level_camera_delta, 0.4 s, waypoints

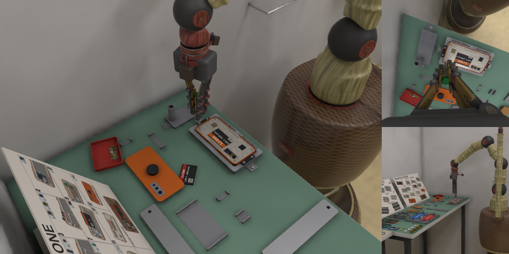R -8 618 659, 1 100 1, 85 0 -52, 10. Base. Camera 1567, -3 72 69, 100 4 0

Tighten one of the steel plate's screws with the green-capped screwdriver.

R503500499499393500490 B500499500
